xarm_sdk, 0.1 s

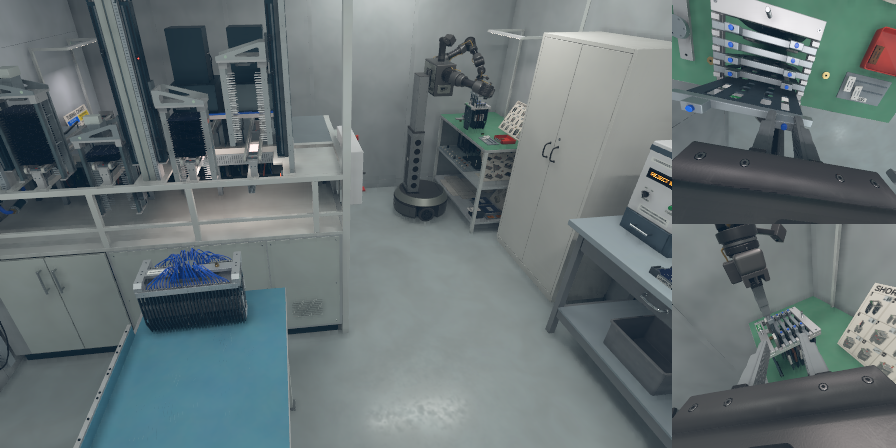R 440 -153 382, 30 91 -30, 95 -31 0, 42. L 450 23 355, -1 0 -100, 1 -100 0, 23. Base. Camera -1268 -3736 1252, 8 86 -51, 99 -10 -1
right.set_servo_cartesian([440.4, -152.7, 381.6, 179.7, -72.7, 72.1])
right.set_gripper_position(321)
left.set_servo_cartesian([449.8, 23.5, 355.3, 179.8, 0.7, 0.6])
left.set_gripper_position(180)
base.move(0.0, 0.0, 0.0)

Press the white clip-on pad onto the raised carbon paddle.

right.set_servo_cartesian([440.0, -152.9, 381.8, 179.7, -72.7, 72.2])
left.set_servo_cartesian([449.0, 23.2, 305.6, 180.1, 0.7, 0.7])
left.set_gripper_position(3)
base.move(0.1, 0.0, 0.0)
